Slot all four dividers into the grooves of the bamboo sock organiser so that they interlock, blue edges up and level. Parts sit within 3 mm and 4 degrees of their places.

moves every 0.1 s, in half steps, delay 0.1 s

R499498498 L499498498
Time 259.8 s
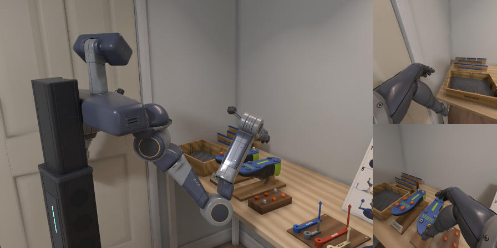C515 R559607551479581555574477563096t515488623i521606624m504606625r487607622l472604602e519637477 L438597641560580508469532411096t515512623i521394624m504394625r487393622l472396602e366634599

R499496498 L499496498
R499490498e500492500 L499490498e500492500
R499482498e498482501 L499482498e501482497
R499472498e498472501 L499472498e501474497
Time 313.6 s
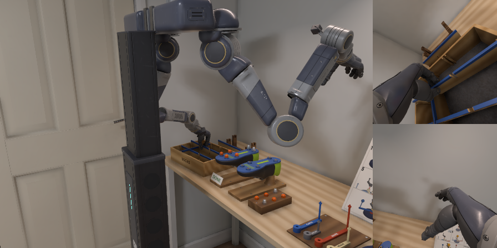C515 R630540527497581559590477537096t515488623i521606624m504606625r487607622l472604602e569570470 L517649665491597521421506438000t515462624i525448625m507447625r490457556l478459551e452583581

L496516501t504478491i495514493m499508496
L496516501
L496516501
L497516500
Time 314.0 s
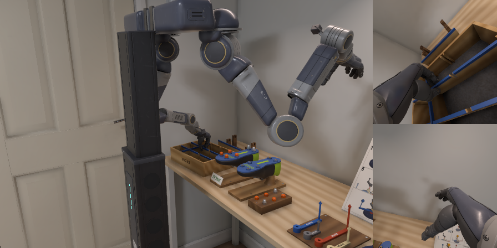C515 R630540527497581559590477537096t515488623i521606624m504606625r487607622l472604602e569570470 L517652665491597521421506438000t516462624i525448625m506446625r490457556l478459551e453583581

L497516500
hold
hold
hold
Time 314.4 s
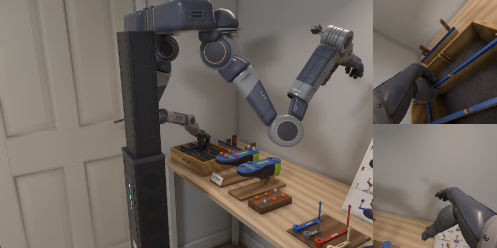C515 R630540527497581559590477537096t515488623i521606624m504606625r487607622l472604602e569570470 L517653665492597522422507438000t515462624i525449625m506447624r490457556l478459551e454584581

hold
L496508501t503482494i496510496m500506498
L496502501500500500500t501494498i499503499m500502499
Lt500501500i500499500m500499500
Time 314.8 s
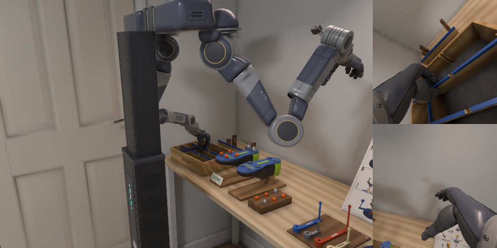C515 R630540527497581559590477537096t515488623i521606624m504606625r487607622l472604602e569570470 L517653665491597521422507438000t515462624i525449625m506447624r490457556l478459551e454584581

Lt500502500i501498500m500498500
Lt500503500i500497500m500497500
Lt500504500i500496500m500496500
L499498498t500505500i500492500m500494500r500502503l500501504
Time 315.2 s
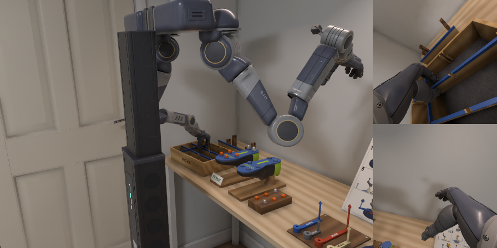C515 R630540528497581558590477537096t515488623i521606624m504606625r487607622l472604602e569570470 L516653665491597521422507438004t515465624i525446625m507444625r490457556l478459551e453584581

Lt500503500i499493500r500503504l500501503
Lr500501505l501502506
Lr500501503l501500503
Lm500499500l500500503
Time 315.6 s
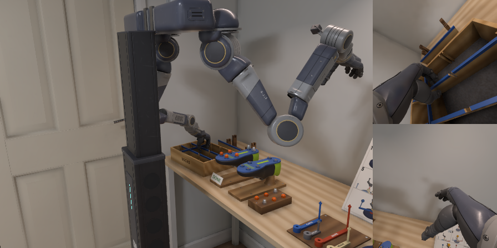C515 R630540527497581558590477537096t515488623i521606624m504606625r487607622l472604602e569570470 L516653665491597522422507438015t515469624i524439625m507439625r490459560l478460554e453583581

L500496500t500503500i500496500m500496500r500500502l500500502
L499480498r500500502
L500458500i500497500r500500502
L510438503501502502500r500500502l501500501
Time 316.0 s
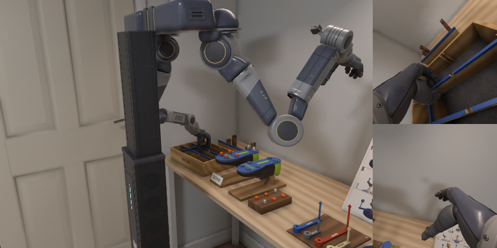C515 R630540528497581558590477537096t515488623i521606624m504606625r487607622l472604602e569570470 L517651665492597521422507438020t515471624i524436625m507436625r490459563l478460558e453583581

L528430507502504506500r500500502
L558450514503508508500r500500502l501500501
L585480522504510509500
L598500522504510509500r500500501l500501501
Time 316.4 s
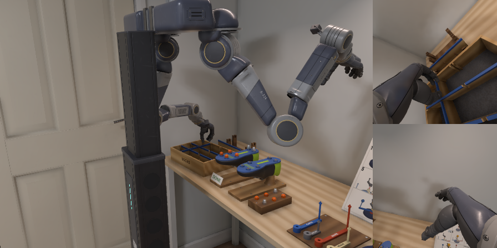C515 R630540527497581559590477537096t515488623i521606624m504606625r487607622l472604602e569570470 L524638667489597524419505441022t515472624i524435625m507435625r490460565l479460559e459585581

L598510522506510508500
L590518521506510508500
L581522519506508508500
L563518515504506505500
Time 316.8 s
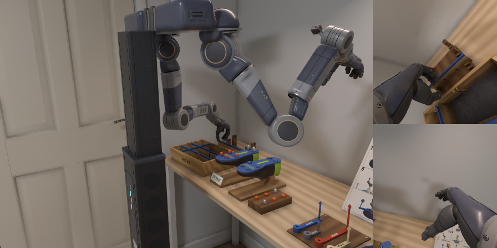C515 R630540528497581558590477537096t515488623i521606624m504606625r487607622l472604602e569570470 L545641672484595528415501448022t515472624i524435625m507435625r490460566l479461560e488587582

L540512510
L518506504
hold
L497500500
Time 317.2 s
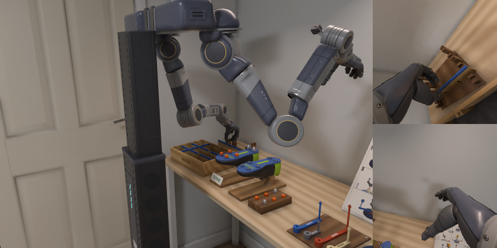C515 R630540527497581558590477537096t515488623i521606624m504606625r487607622l472604602e569570470 L555644675482594529413499450022t515472624i524435625m507435625r490460566l479461560e500585584

hold
hold
L499518498t500498500i500502500m500502500
L500538497t500495499m499501500l500500499
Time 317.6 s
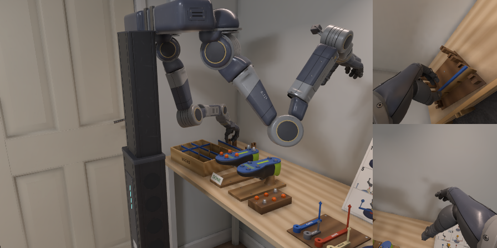C515 R630540527497581559590477537096t515488623i521606624m504606625r487607622l472604602e569570470 L555644675483594530413500450022t515472624i524435625m507435625r490460566l479461560e500585584

L500540500502500499500t500498500m500502500l501500500e512496503
L498532501t500496499i500502500m500501500
L499518498t500502500i499500500m500499500
Lt500501500i499500500m500500501
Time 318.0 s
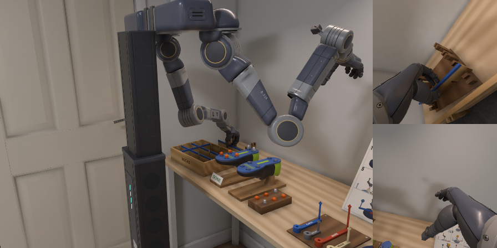C515 R630540527497581558590477537096t515488623i521606624m504606625r487607622l472604602e569570470 L556652675483594530413500450017t515468624i524437625m506436625r490460566l479461560e501584585

Li500499500
Lt500497500i501504500m500504500
Lm500506499
Lt500496500i500505500
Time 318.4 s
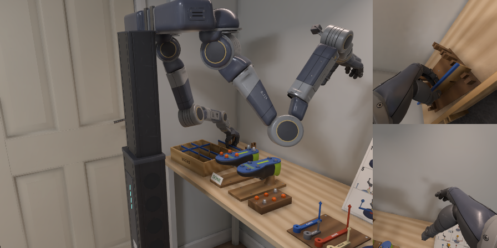C515 R630540527497581559590477537096t515488623i521606624m504606625r487607622l472604602e569570470 L556653675483594530413500450015t515468624i524438625m506438625r490460566l479461560e501585585

Lt500497500i500505500m500505500
Lt500497500i500505500m500504500
Lt500497500i500505500m500504500
Lt500497500i500505500m500505500
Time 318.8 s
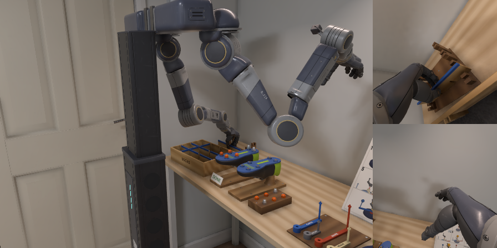C515 R630540527497581558590477537096t515488623i521606624m504606625r487607622l472604602e569570470 L556653675483594530413500450005t515464624i524444625m506444625r490460566l479461560e501585585

Lt500497500i500505500
Lt500499500i499502500m500500499
Lt501493498i499503499m500501499r500500499l500499499
Lt501488496i498504498m499503498r500500497l500500497
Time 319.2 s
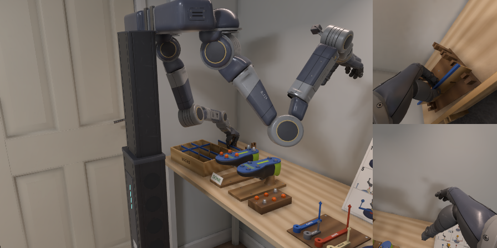C515 R630540527497581559590477537096t515488623i521606624m504606625r487607622l472604602e569570470 L556652675483594530413501450003t515464625i524447626m507446625r490460566l479461560e501585585

Lt501487495i498505497m499505498
Lt501487496i498507497m499507497r500500497l501500497
Lr500500497l501499497
hold
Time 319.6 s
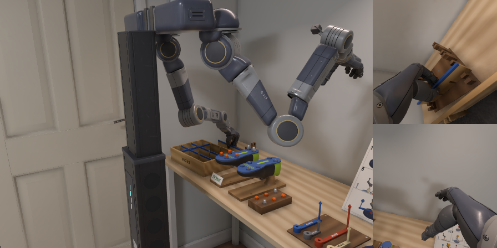C515 R630540527497581558590477537096t515488623i521606624m504606625r487607622l472604602e569570470 L556653675483594530413500450000t515462624i523447626m506446625r490460563l479461556e501585585

Lt502488496r500500497l500500498
Lr500500497l500500498
L498496501
L498482501
L497462500r500499498l500499498
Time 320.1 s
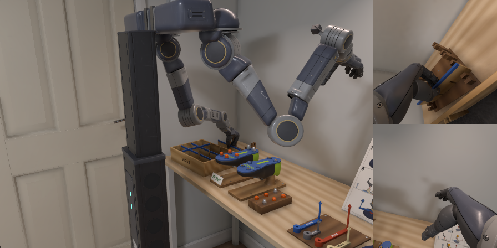C515 R630540527497581558590477537096t515488623i521606624m504606625r487607622l472604602e569570470 L556652675483594530413500450000t515462624i524447626m506447625r490460559l479460553e501585585

L497438500
L496420498
L490412493498504501500r499499499l500499499
L481414487498514501500
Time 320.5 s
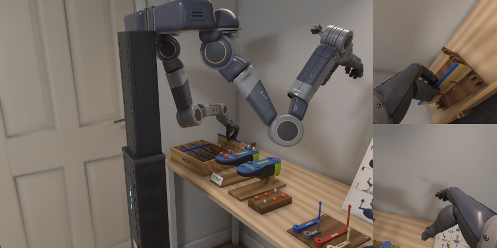C515 R630540527497581558590477537096t515488623i521606624m504606625r487607622l472604602e569570470 L556640675483594530413501450000t515462624i524447626m506447625r490459557l479459551e499585583

L466446478501534502500
L451482467503552500500r500498499
L444498462503560500500
L442500461503560500500
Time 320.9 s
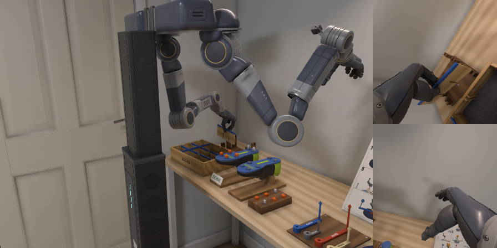C515 R630540527497581559590477537096t515488623i521606624m504606625r487607622l472604602e569570470 L549628670490593534404500472000t515462624i524447626m506447625r490458556l478458551e488587583

L443502463504560499500
L444504462504562499500
L444502462504562499500
L444502464503562498500
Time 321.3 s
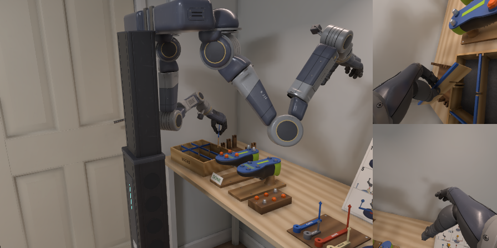C515 R630540527497581559590477537096t515488623i521606624m504606625r487607622l472604602e569570470 L538628661507592538402500519000t515462624i524447626m506447625r490457556l478458551e478588581

L442502466502560499500
L444500464502560499500
L447500465502558496500
L449504468500554497500
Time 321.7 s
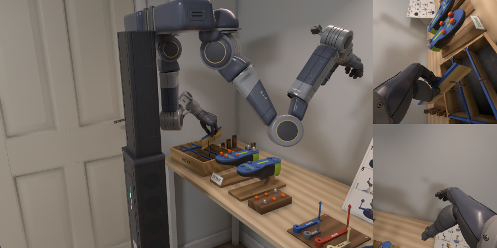C515 R630540527497581558590477537096t515488623i521606624m504606625r487607622l472604602e569570470 L527627653525591533421500561000t515462624i524447626m506447625r490457556l478458551e481588582

L458512474500538500500
L471516481500520500500
L482512489500510500500
hold
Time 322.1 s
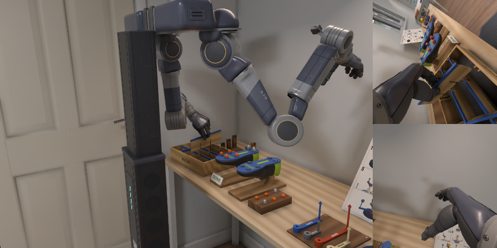C515 R630540528497581558590477537096t515488623i521606624m504606625r487607622l472604602e569570470 L518629647536590525442500581000t515462624i524447626m506447625r490457556l478458551e484588584

hold
L500500500
hold
hold
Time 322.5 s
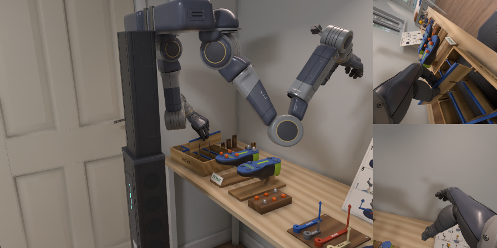C515 R630540527497581558590477537096t515488623i521606624m504606625r487607622l472604602e569570470 L518630646536590525443500582000t515462624i524447626m506447625r490457556l478458551e484588584

hold
L497504500498500497500
L498508497495500494500
L498508497497502492500
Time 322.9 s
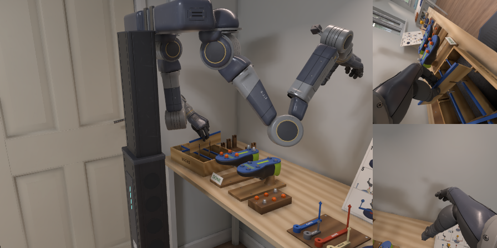C515 R630540527497581558590477537096t515488623i521606624m504606625r487607622l472604602e569570470 L518631646537590524443502582000t515462624i524447626m506447625r490457556l478458551e485588584

L497508500498502494500
L497508500t500488496m500505498
L497510500
L497514500
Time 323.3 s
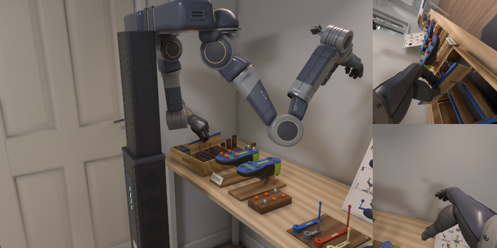C515 R630540527497581558590477537096t515488623i521606624m504606625r487607622l472604602e569570470 L518633646540589522444505583000t515462624i524447626m506446625r490457556l478458551e486588585

L497516500
L499514498
L499514498
L497510500
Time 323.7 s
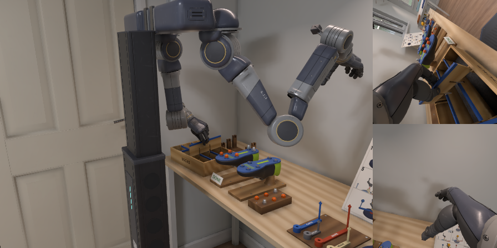C515 R630540527497581558590477537096t515488623i521606624m504606625r487607622l472604602e569570470 L518636646540589522444505583000t514462624i524447626m506446625r490457556l478458551e486588585

L497506500
hold
Lt502488496m500506497
hold
hold
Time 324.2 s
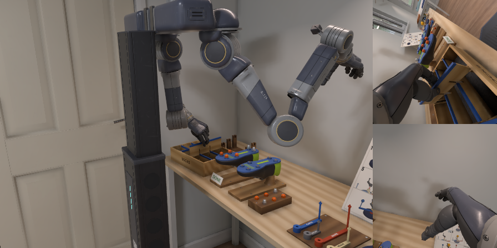C515 R630540527497581558590477537096t515488623i521606624m504606625r487607622l472604602e569570470 L518637646540589522444505583000t514462624i524447626m507446625r490457556l478458551e486588585

hold
L497500500499500498500t503482493i498510496m499509495e512498503
L497500500496500495500t503479491i498511495m498511494
L498500501496500498500t503478491i497512495
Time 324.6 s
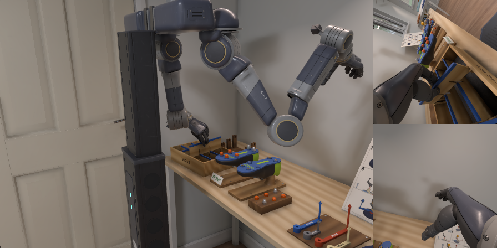C515 R630540527497581558590477537096t515488623i521606624m504606625r487607622l472604602e569570470 L518637646541589521444506583000t515462624i524447625m507447625r490457556l478458551e487588585

L500502503495500504500
L501504502m500511494
L500504500498500501500
L498506501
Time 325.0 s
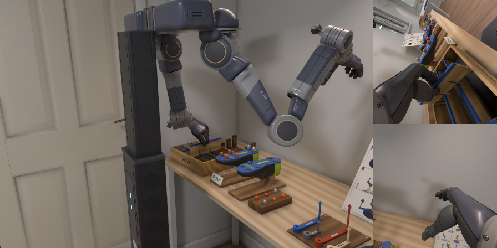C515 R630540527497581558590477537096t515488623i521606624m504606625r487607622l472604602e569570470 L518638646540590519444508583000t514462624i523448625m506447625r490457556l478458551e490587587

L500508500
L500510500
L499512498
L497510500
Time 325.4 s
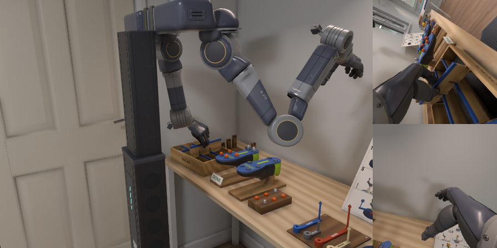C515 R630540527497581559590477537096t515488623i521606624m504606625r487607622l472604602e569570470 L518640646540590518444508583000t514462624i523448625m507447625r490457556l478458551e490587587

L497510500
L498512501
L498512501
L499512498
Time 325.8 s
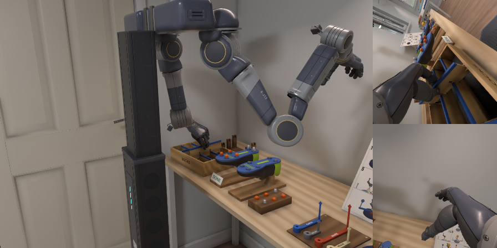C515 R630540527497581558590477537096t515488623i521606624m504606625r487607622l472604602e569570470 L518642646540590518444508582000t514462624i523448625m507447625r490457556l478458551e490587588

L499512498
L497512500
L497510500
L499510498
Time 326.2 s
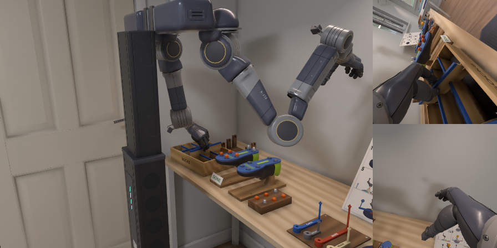C515 R630540527497581558590477537096t515488623i521606624m504606625r487607622l472604602e569570470 L518645646540590518444508582000t514462624i523448625m507447625r490457556l478458551e490587588

L500512500t504478491i498511496m498511494
L498512501
L497512500
L499512498
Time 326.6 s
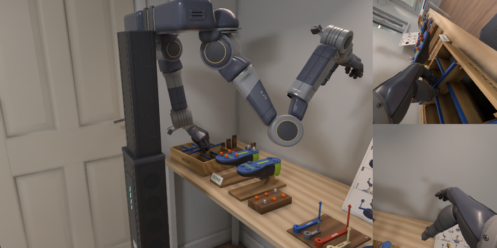C515 R630540527497581559590477537096t515488623i521606624m504606625r487607622l472604602e569570470 L518647646540590518444508583000t514462624i524448626m505447625r490457556l478458551e491587589

L500514500
L498514501
L497512500
L497510500
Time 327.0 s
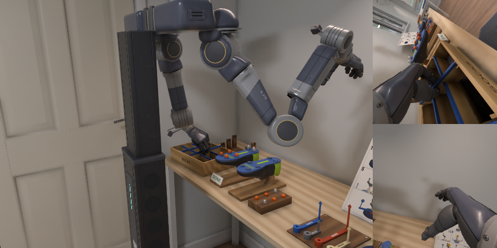C515 R630540527497581558590477537096t515488623i521606624m504606625r487607622l472604602e569570470 L518650646540590518444508583000t514462624i525448626m505447625r490457556l478458551e491587589

L497512500
L499512498
L499512498
L498512501
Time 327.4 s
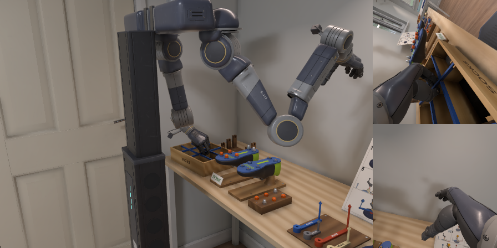C515 R630540527497581559590477537096t515488623i521606624m504606625r487607622l472604602e569570470 L518652646540590519444508583000t514462624i524448626m505447625r490457556l478458551e491587590

L497514500
L499514498
L499514498t506478491i496511495
hold
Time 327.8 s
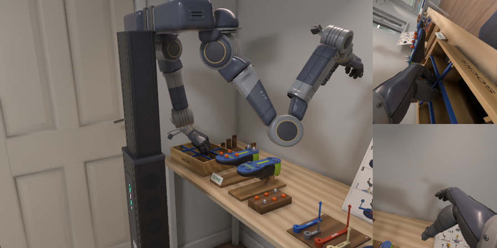C515 R630540527497581559590477537096t515488623i521606624m504606625r487607622l472604602e569570470 L518653646541589519444508583000t513462624i524448626m505447625r490457556l478458551e492586590

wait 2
L497506500t505484495i499508497m500507497
L497502500500500500500t501495499i500502499m500502499
L499500498t500501500i500499500m500499500
Lt500502500i500498500m500498500
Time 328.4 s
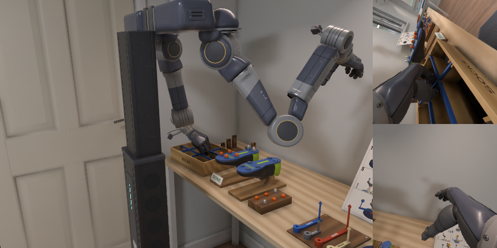C515 R630540527497581559590477537096t515488623i521606624m504606625r487607622l472604602e569570470 L518653646540589519444508583000t513462624i523448626m505447625r490457556l478458551e492587590

L497502500t500503500i500497500m500497500
Lt500504500i500495500m500495500
Lt501505500i500492500m500494500r500501502l500501501
Lt502503500m501495500r500502506l500502505
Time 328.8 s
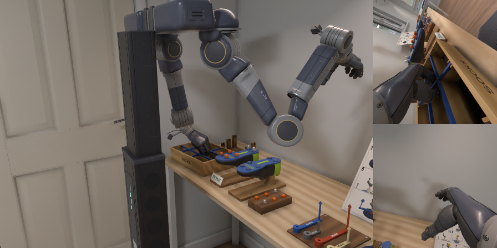C515 R630540528497581558590477537096t515488623i521606624m504606625r487607622l472604602e569570470 L518654646540590519444508583007t513466624i523444626m505443625r490457556l478458551e492587590

Lr500502504l500501504
Lm501498500r500502507l501501506
hold
L499496498t500503500i500497500m501496500r500501505l501501504
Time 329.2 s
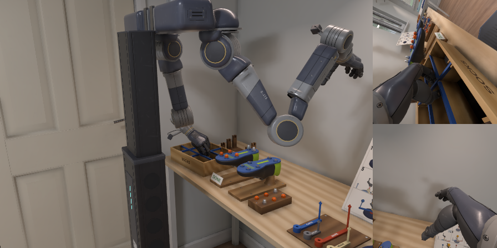C515 R630540527497581558590477537096t515488623i521606624m504606625r487607622l472604602e569570470 L518653646540590519444508583016t515469624i523438626m506439625r490459561l478460555e492587590

L499482498r500500502l500500502
L497462500
L496438498499492498500r500500501l500500501
L494422495499482498500
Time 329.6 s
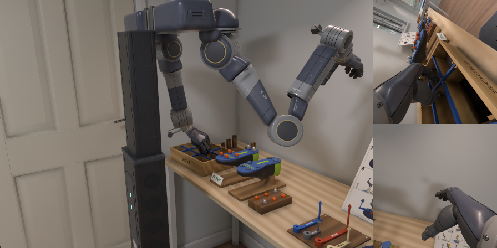C515 R630540527497581558590477537096t515488623i521606624m504606625r487607622l472604602e569570470 L518649646540590519444508583021t514471624i523435626m507435625r490460566l478461559e490587589

L486414491500470500500
L479410488502460499500
L478410487502456499500
L481418484500460497500
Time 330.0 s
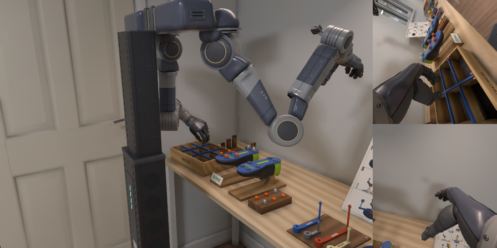C515 R630540527497581558590477537096t515488623i521606624m504606625r487607622l472604602e569570470 L515631645535590527428507569022t514472624i523435626m507435625r490460566l478461560e472587578

L485438486499474496500
L488460491499486498500
L495482496
L497494500
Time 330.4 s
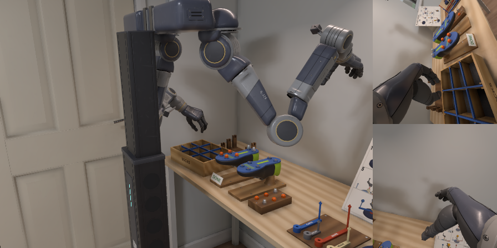C515 R630540527497581559590477537096t515488623i521606624m504606625r487607622l472604602e569570470 L512616642529589534415508552022t515472624i523435626m507435625r490460566l478461560e458583570

hold
hold
hold
hold
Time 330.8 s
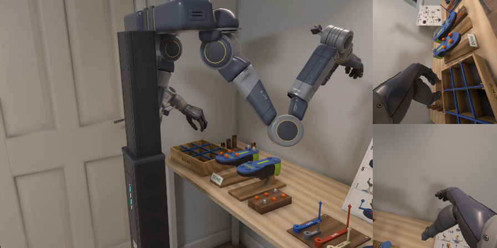C515 R630540527497581558590477537096t515488623i521606624m504606625r487607622l472604602e569570470 L512616642529589534415508552022t515472624i523435626m507435625r490460566l478461560e458583570

hold
hold
hold
hold
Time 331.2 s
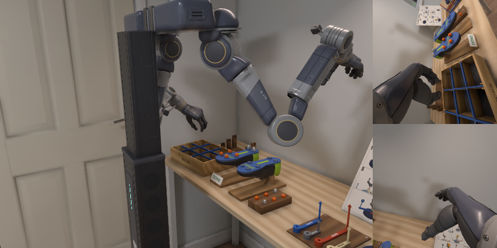C515 R630540527497581558590477537096t515488623i521606624m504606625r487607622l472604602e569570470 L511616642529589534415508552022t515472624i523435626m507435625r490460566l478461560e458583570

hold
hold
hold
hold
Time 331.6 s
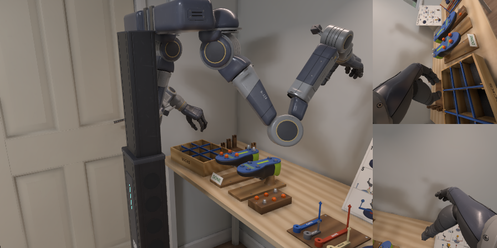C515 R630540527497581558590477537096t515488623i521606624m504606625r487607622l472604602e569570470 L511616642529589534415508552022t515472624i523435626m507435625r490460566l478461560e458583570

done
